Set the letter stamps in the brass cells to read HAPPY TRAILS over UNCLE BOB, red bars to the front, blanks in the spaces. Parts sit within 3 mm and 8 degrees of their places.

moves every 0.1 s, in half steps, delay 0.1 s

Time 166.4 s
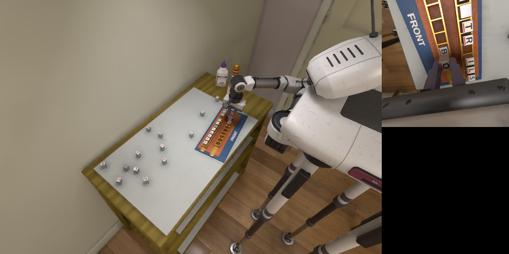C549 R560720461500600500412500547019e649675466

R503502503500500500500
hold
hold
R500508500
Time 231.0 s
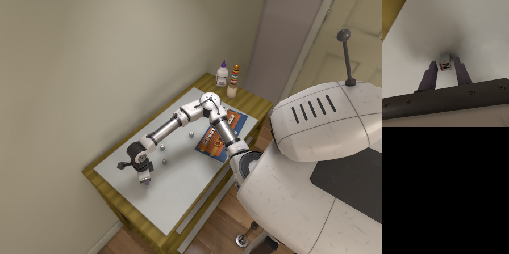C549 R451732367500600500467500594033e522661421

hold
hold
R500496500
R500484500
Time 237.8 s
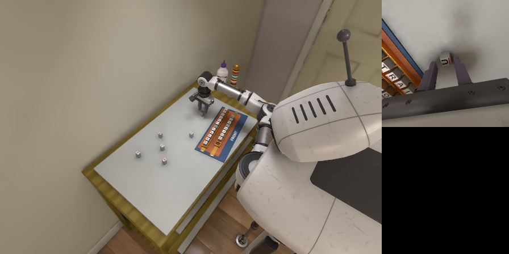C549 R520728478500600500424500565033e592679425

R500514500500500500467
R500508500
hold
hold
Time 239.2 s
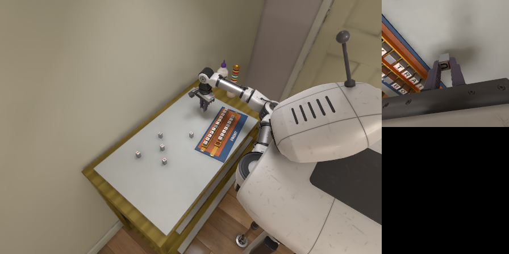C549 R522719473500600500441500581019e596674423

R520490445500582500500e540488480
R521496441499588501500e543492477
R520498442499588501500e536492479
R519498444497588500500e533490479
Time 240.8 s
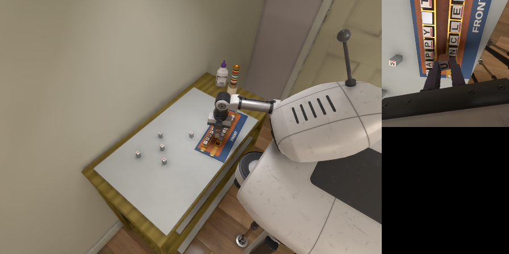C549 R538719424500600501595500469019e625660399

R506514484499526501500
R502508491499512499500
hold
R500500500500500500500
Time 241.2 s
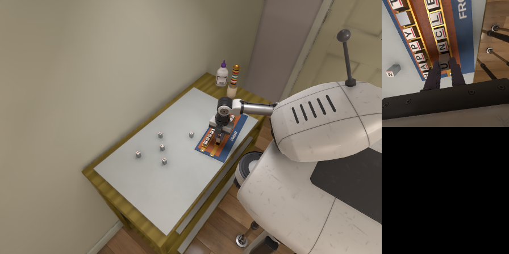C549 R539721421500600500588500453019e626660397

hold
R500502500
R500510500
R500518500
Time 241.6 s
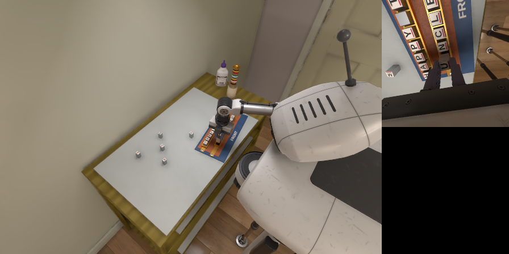C549 R539721421500600500588500453019e626660397

R500520500
R500520500
R500520500
R500516500
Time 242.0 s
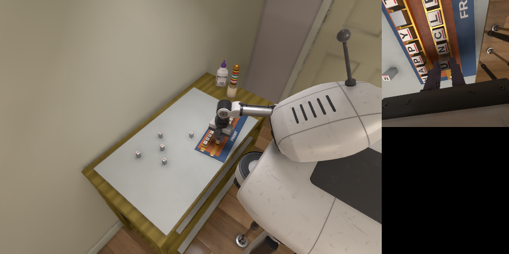C549 R539725421500600500588500453019e626662398

R501514501
R500514500
R500512500
R500508500500500500514
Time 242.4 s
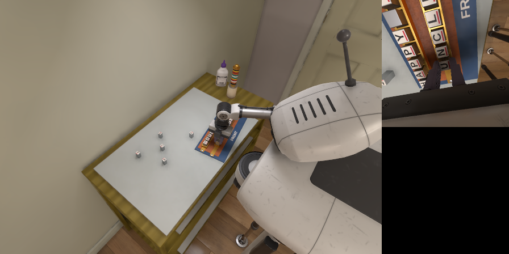C549 R539729421500600500588500453019e626664399

R500504500
hold
hold
hold
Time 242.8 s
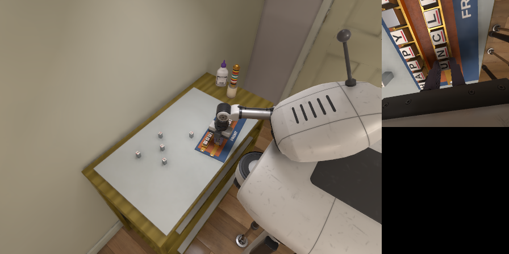C549 R539730421500600500588500453031e626665399

hold
R500498500
R500484500
R499462501e500476494
R490412499e491452495
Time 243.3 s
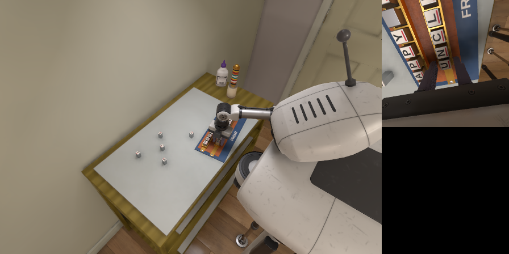C549 R539729421500600500588500453033e626664399

R479372497e480436498
R459390492500500500500e464440513
R444434490
R442468490
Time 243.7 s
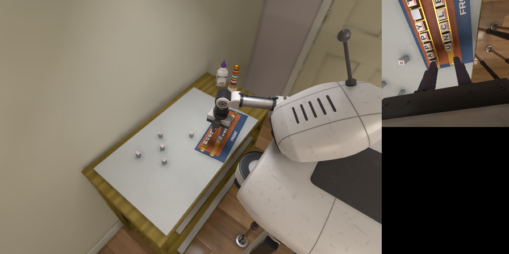C549 R533706420500600500588500453033e619650401

R446486491
R460494493e466498528
R476498497e480510522
R489500498e492510512
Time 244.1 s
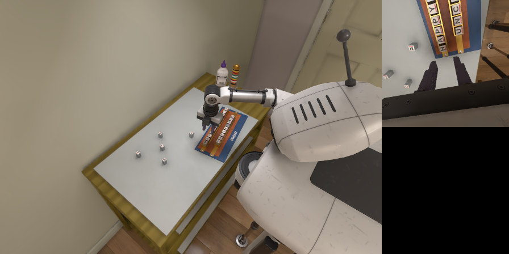C549 R523702419500600500588500453033e611649407

hold
R500500500
hold
hold
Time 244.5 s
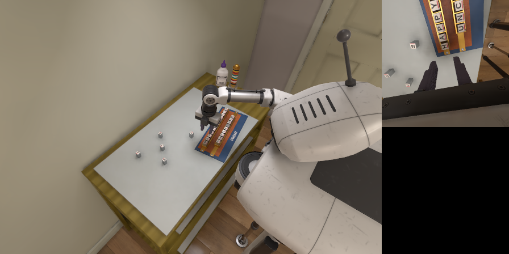C549 R522702419500600500588500453033e611650407

hold
hold
hold
hold
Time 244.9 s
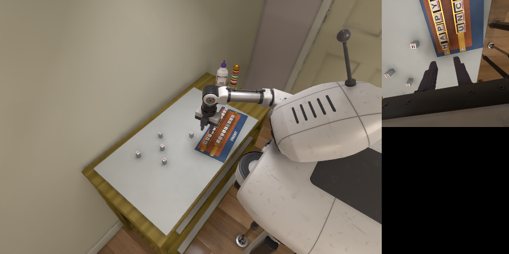C549 R522702419500600500588500453033e611650407

hold
hold
hold
hold
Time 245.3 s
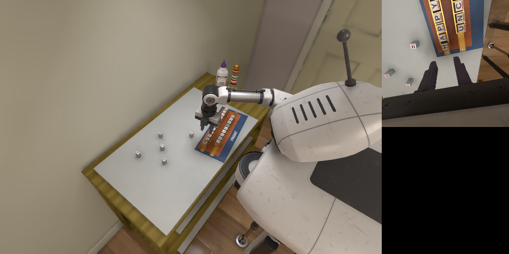C549 R522703419500600500588500453033e611650407

done
